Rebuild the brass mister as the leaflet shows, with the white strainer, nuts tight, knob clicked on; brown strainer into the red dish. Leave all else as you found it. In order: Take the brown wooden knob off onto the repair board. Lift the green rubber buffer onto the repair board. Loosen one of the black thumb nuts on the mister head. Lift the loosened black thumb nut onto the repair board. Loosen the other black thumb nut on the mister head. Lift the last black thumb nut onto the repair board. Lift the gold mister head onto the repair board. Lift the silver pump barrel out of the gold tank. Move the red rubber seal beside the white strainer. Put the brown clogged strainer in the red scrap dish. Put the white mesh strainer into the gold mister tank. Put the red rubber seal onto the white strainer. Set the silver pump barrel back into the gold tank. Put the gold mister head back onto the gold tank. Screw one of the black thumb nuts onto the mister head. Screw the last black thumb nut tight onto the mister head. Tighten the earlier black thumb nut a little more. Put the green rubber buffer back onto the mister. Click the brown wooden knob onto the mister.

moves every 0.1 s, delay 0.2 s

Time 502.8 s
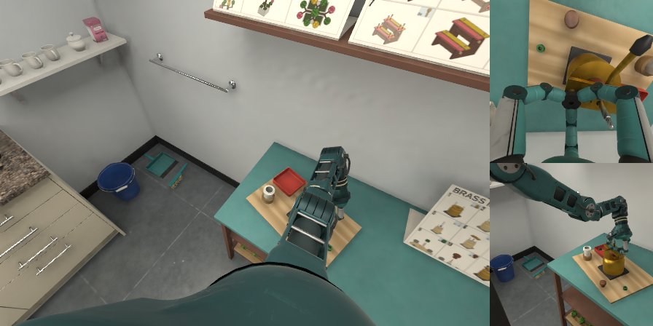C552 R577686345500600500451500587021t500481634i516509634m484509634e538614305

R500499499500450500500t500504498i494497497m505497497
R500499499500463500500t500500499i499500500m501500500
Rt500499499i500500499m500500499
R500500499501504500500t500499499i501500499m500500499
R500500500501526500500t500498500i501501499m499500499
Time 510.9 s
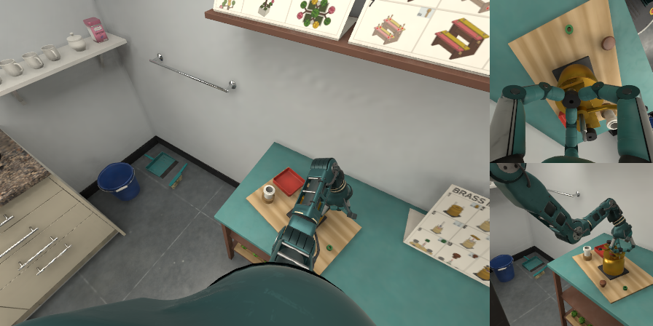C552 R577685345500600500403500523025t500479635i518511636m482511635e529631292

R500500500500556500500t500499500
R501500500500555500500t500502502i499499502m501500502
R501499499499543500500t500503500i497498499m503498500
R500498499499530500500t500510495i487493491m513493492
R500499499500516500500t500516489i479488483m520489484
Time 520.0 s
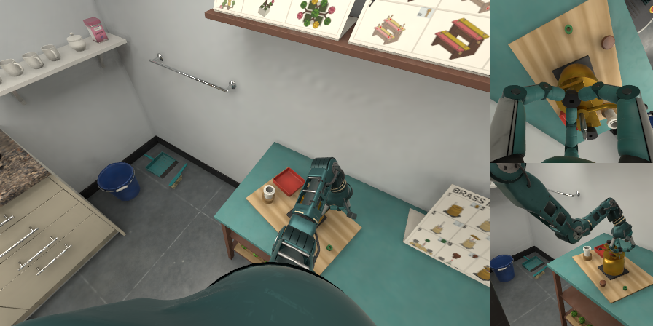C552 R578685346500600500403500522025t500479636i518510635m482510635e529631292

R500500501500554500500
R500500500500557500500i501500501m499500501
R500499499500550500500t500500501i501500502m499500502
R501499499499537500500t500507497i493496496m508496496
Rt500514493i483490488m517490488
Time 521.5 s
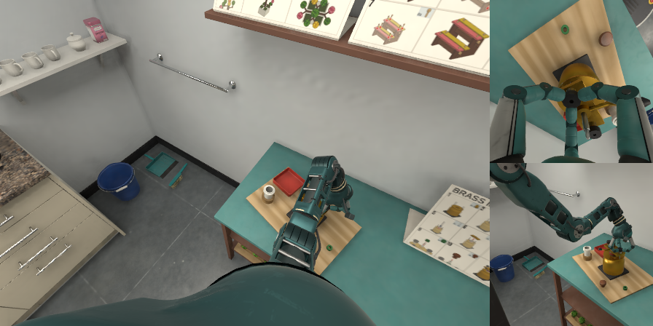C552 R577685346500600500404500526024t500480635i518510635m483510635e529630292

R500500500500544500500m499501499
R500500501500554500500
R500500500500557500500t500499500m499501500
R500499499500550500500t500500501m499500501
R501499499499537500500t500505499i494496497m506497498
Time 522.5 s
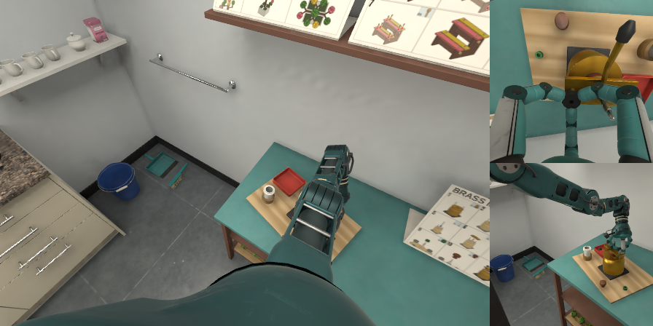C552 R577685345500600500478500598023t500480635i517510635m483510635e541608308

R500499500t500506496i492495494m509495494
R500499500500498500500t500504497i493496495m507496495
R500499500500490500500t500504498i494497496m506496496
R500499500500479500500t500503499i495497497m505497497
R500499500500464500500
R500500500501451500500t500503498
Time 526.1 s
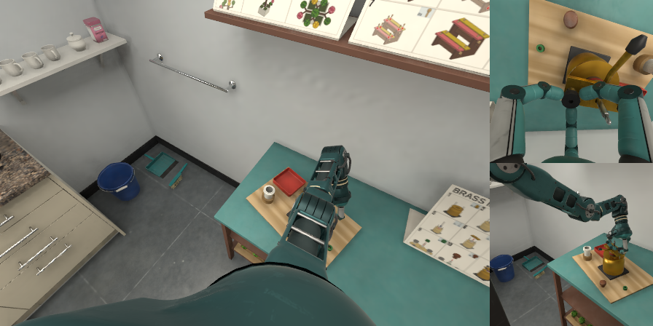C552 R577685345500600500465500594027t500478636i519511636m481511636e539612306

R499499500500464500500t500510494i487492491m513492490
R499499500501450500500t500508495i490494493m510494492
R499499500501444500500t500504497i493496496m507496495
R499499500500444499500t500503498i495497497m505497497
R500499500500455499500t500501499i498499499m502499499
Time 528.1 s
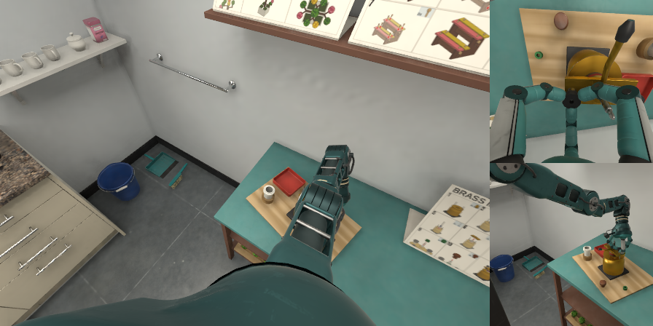C552 R577685345500600500478500598022t500481635i517510635m483510635e541609308

R500499500500479500500t500503498i496498497m505497497
R499499500500464500500t500501499i499499499m502499499
R499499500500451500500
R499499500500444500500
R499499500500445499500
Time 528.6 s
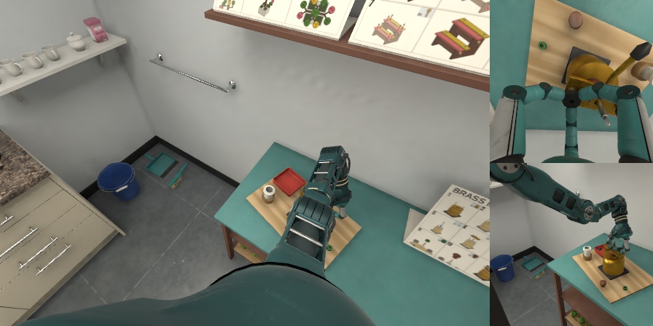C552 R577685345499600500443500582024t500480636i518511635m483510636e537616304

R499500500501456499500t500501500i499500500m501500500
R500500499501471499500t500499500i501500500m499500500
R500500499500493500500t500499500
R500500500500515500500t500498500i502501500m498501500
R499500501500535500500t500498500
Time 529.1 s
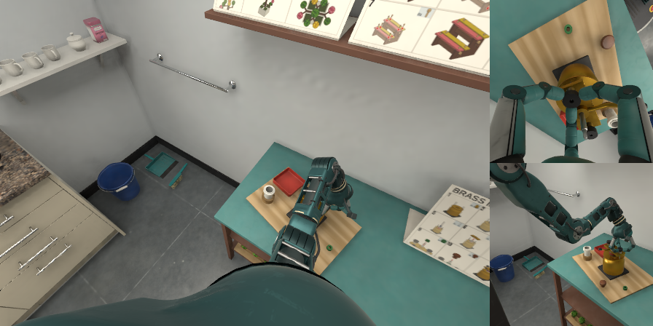C552 R577685345500600500402500522026t500479636i519511636m481511636e529631292

R500500501500549500500i501500500
R500500501500556500500t500499500
R501499500500555500500t500503500i498499500m502499500
R501499499499544500500t500502499i498499499m502499499
R501499499499529500500t500508496i491495495m510494494
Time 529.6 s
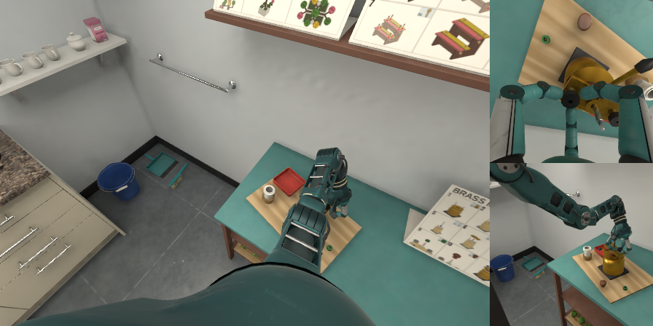C552 R577685346500600500444500583030t500477636i520512636m480511636e535620301

R500499499500506500500t500512492i485491489m516491488
R500499500500485500500t500512493i484491489m516491488
R499499500500464500500t500510494i486492490m514492490
R499499500501450500500t500509495i487493492m512493492
R499499500501444500500t500508496i489494493m511494493
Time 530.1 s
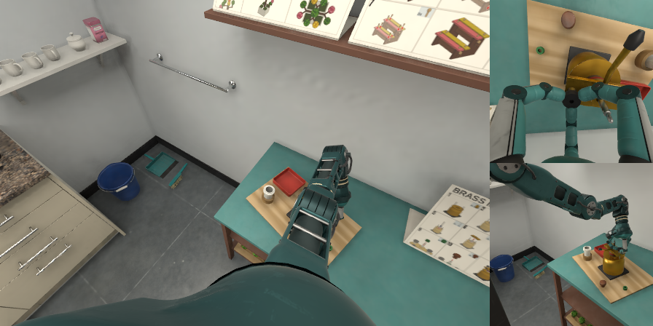C552 R577685345500600500459500591023t500480635i518510635m483510635e539612306

R500499499500445499500t500505497i492495495m508496495
R500500499500456499500t500502499i497498499m503498499
R500501500500471499500t500499500i501500500m499500500
R500501500500494500500t500499500i501501500
R500500500500515500500t500498500i502501500m499501500
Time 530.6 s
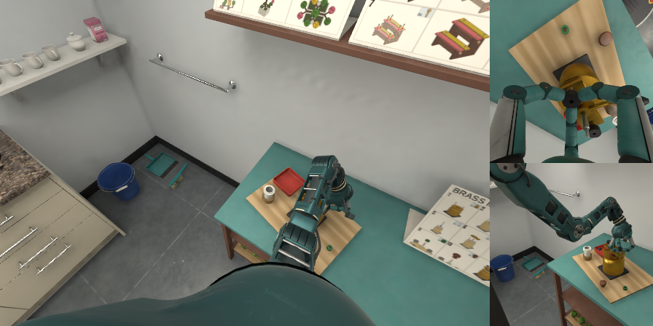C552 R578685346500600500404500527024t500480635i518510635m483510636e530630293

R500500500500536500500m499501499
R500500500500550500500
R500499501500556500500i500500499
R500499500500555500500t500503501i499499501m501499501
R501499499499543500500t500504501i497498501m503499502
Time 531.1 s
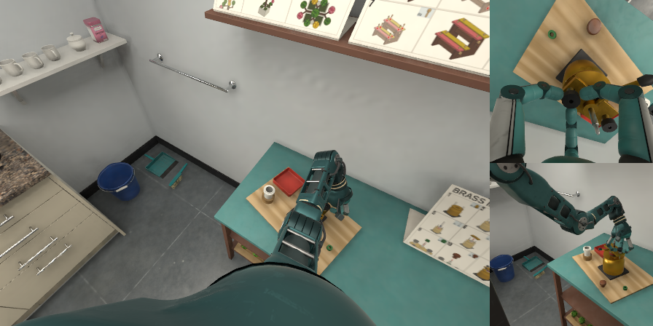C552 R577685346500600500428500570028t500478635i520511635m481511635e532624298

R501499499499530500500t500500501
R500499499500515500500t500503498i496498497m504498497
R500500499500505500500t500510493i487492490m513492489
Rt500516488i481489483m520489482
R500499500t500513491i483490487m517490487
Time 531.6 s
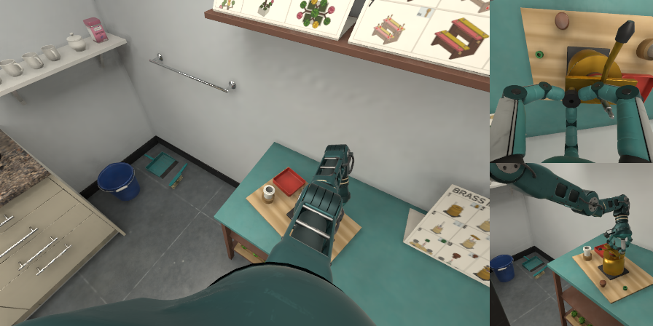C552 R577685345500600500478500597023t500480636i517510635m483510636e541609308

R500499500500499500500t500510494i486492490m513492492
R500500500500492500500t500506497i490494494m508495496
R500500501500481500500i491495494
R500501501500467500500t500506497
R499500501500456500500
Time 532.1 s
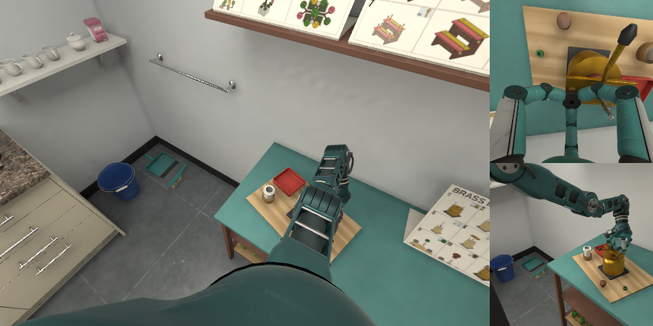C552 R577685345500600500470500596022t500481635i517510635m484509634e540610308

R499500500500450500500t500507496m509494494
R500499500500451500500t500508495i490494493m510494493
R500499499500461500500
R500499499500473500500
R500498500500486500500
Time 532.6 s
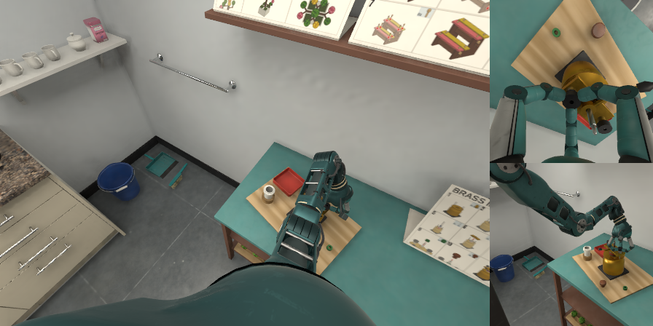C552 R578685346500600500411500546022t500481635i517510635m484509635e532626297

R500497500
Rt500504498i494496497m506496497
hold
hold
Rt500505497i494496496m506496496
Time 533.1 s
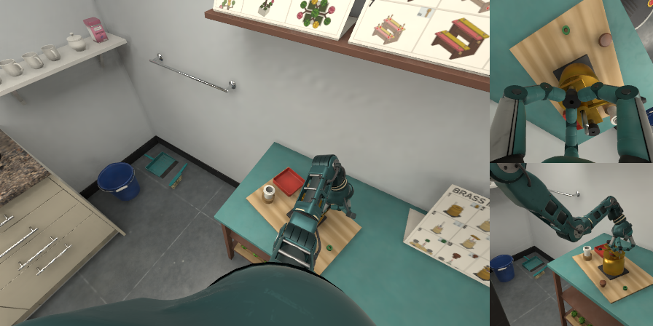C552 R577684345500600499404500530022t500481635i517510635m483510635e530630293

hold
R499501500
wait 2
R500500500
hold
R500499500
R500491498
R499483496500501500500
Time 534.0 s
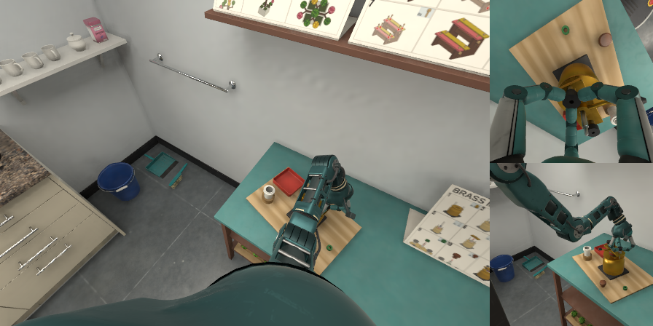C552 R577684345500600499405500530022t500481635i517510635m483510635e529630293

R498477487500504500500
R497478477500507500500
R496492468500510500500i494496495m506495495
R496510462500512500500t500506497i493495495m508495495
R495526458500513500500t500507496i491494494m509494494
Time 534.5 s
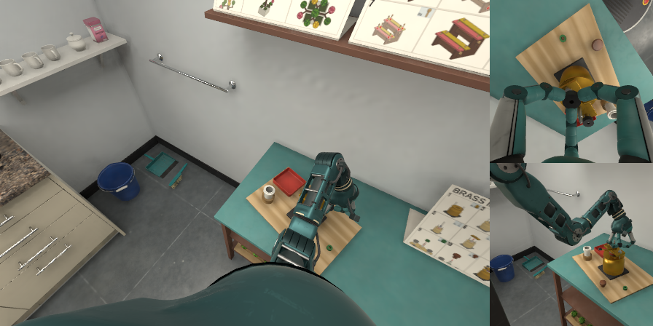C552 R576675339500600500407500536022t500481635i517510635m483510635e529632290

R495535458500513500500t500505497i494496496m506495496
R495544466499511500500i494495496m506495496
R497550476499508500500m506495496
R498555484499505500500i494495496m506495496
R498557488500504500500t500506496i493495495m508494495
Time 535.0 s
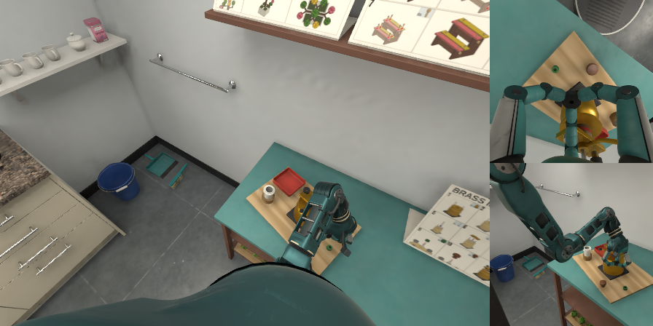C552 R574692319500600500417500555022t500481635i517510635m483510635e524641275

R498557490500503500500t500507496i491494494m509494494
R499552491500503500500t500508495i490493493m510493493
R499540493i490493493m510493493
R499527496501501499500t500506496i492495495m508495495
R500514499t500502499i497498499m503498499
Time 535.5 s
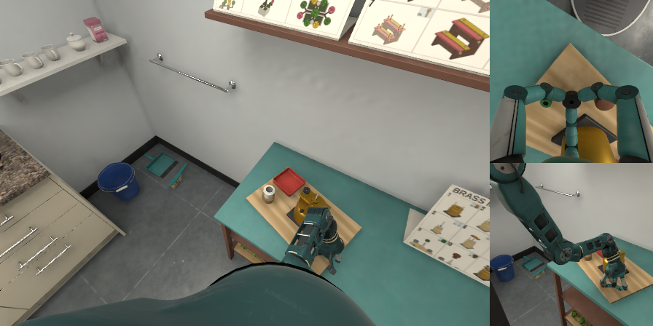C552 R573720313499600499421500561022t500481635i517510635m484509635e523642273

R500507500t500499500i501500500m499500500
R500502500500500500500t500499500
Rt500498500i501501500m499501500
Rt500498500i502501500m498501500
R500501500t500494501i505503500m495503500
Ri505503500m495503500
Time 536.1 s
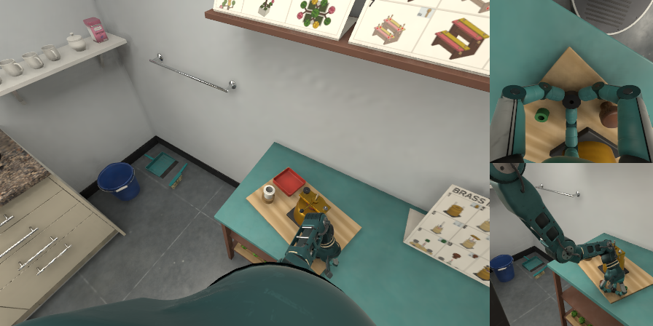C552 R573726313500600500421500561025t500479635i518511635m482510635e525641274

Rt500496501i503502501m496502501
R500498500t500498500i502501501
R500489500
R500478501
R499461504
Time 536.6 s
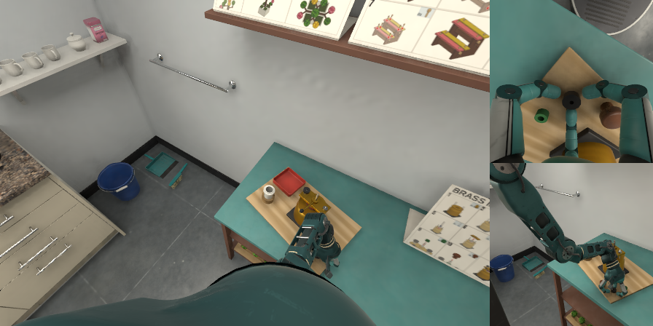C552 R573726313500600500421500561037t500473636i523514636m477514636e525641274

R498447508500499500500
R497439510
R497437513
R497439518499499501500
R496444524499498501500
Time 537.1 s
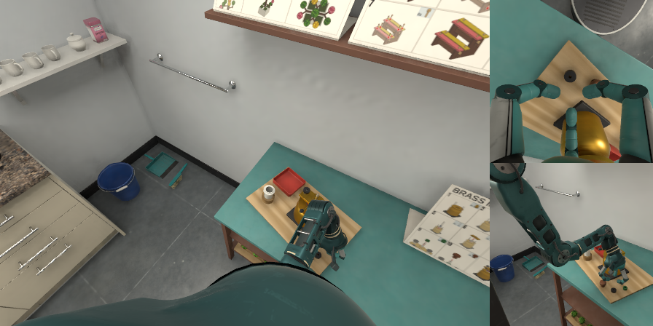C552 R573705315501600500420500561038t500472636i524514636m476514636e521643271

R493450534500497501500
R491456543500497500500
R490465548500496500500
R489474550500496500500
R488485554500496500500
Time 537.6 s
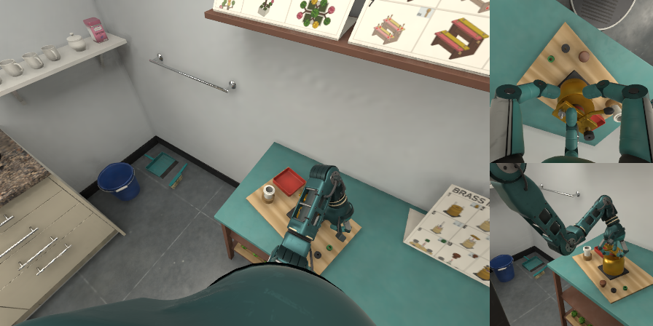C552 R569677330500600500418500558038t500472636i524514636m476514636e525637284

R488495558500496500500
R489508552500496501500
R491518541501497500500
R495524523501498500500
R498523508
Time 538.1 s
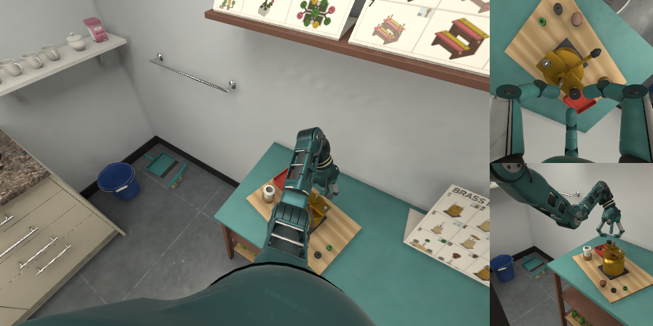C552 R563671358500600499414500551038t500472636i524514636m476514636e526620305

R500516500
R501507499
R501502500
R500501500
hold
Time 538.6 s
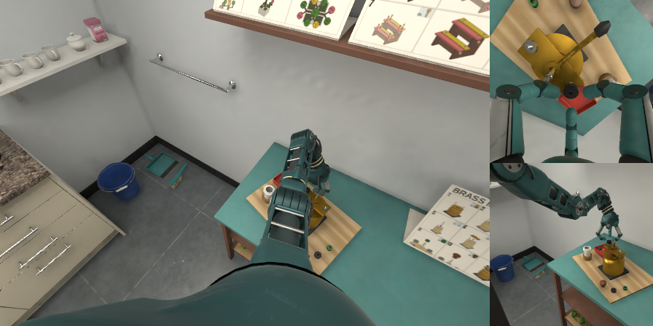C552 R562680364500600500413500550038t500472636i524514636m476514636e526615310

hold
R500505500
R500511500
R500514500
R500513501t500504500i498499500m502499500
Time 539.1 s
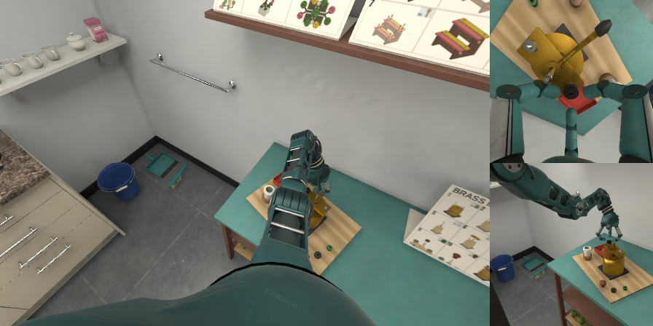C552 R562681364500600500413500550038t500472636i524514636m476514636e526615310

R501509501t500506500i493496500m507496500
R500504501i491495500m509495500
R500501500t500503500i496498500m504498500
Rt500502500i499499500
Rt500501499i495497497m506497497
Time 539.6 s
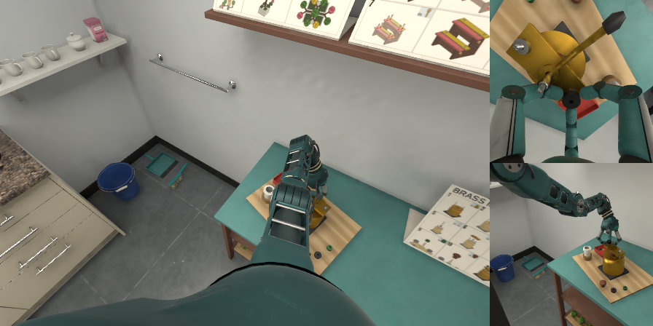C552 R562686364500600500413500550027t500478636i519511636m482511636e526613312

Rt500510493i483490487m518490487
Rt500518486i474485476m527485475
Rt500519485i473485474m527484473
Rt500517487i475486477m525485476
Rt500516489i476487480m524486479
R501498499t500515490i478487481m523487480
